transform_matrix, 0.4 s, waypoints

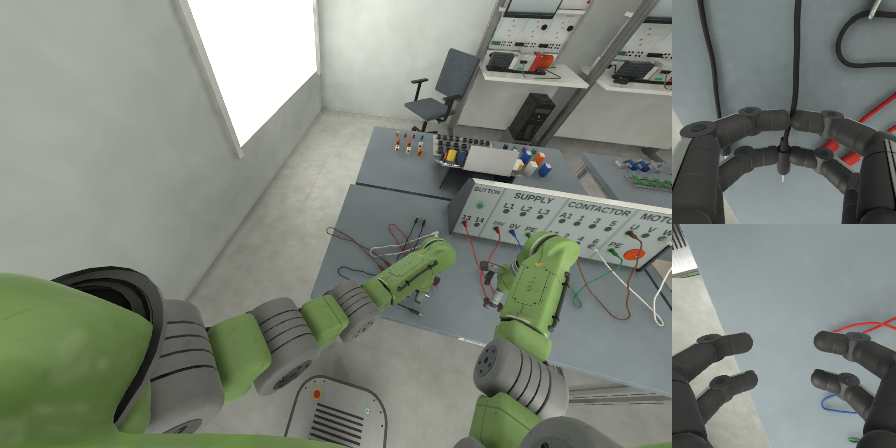R 500 -386 973, 0 0 -100, 98 -19 0, 47, tips 18 -31 131, 18 31 131, -18 31 131, -18 -31 131. L 503 -171 876, 0 0 -100, 97 -25 1, 0, tips 18 12 128, 18 -3 128, -18 -11 131, -18 12 131. Base. Head 14 50. Camera 109 16 1657, 62 16 -77, 25 -97 0
right matrix: 0.186 0.983 0.000 0.500 0.983 -0.186 -0.004 -0.386 -0.004 0.000 -1.000 0.973; gripper: 0.047; thumb: 0.018 -0.031 0.131; index: 0.018 0.031 0.131; middle: -0.018 0.031 0.131; ring: -0.018 -0.031 0.131
left matrix: 0.245 0.969 0.005 0.503 0.969 -0.245 -0.004 -0.171 -0.003 0.006 -1.000 0.876; gripper: 0.000; thumb: 0.018 0.012 0.128; index: 0.018 -0.003 0.128; middle: -0.018 -0.011 0.131; ring: -0.018 0.012 0.131
base: 0.000 0.000 0.000
head: 0.252 0.875

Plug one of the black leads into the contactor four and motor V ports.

right matrix: 0.186 0.983 0.000 0.490 0.983 -0.186 -0.004 -0.347 -0.004 0.001 -1.000 0.963
left matrix: 0.236 0.972 0.001 0.505 0.972 -0.236 0.001 -0.099 0.001 0.000 -1.000 0.926; thumb: 0.018 0.005 0.125; index: 0.018 0.008 0.122; middle: -0.018 0.009 0.120; ring: -0.018 -0.009 0.120
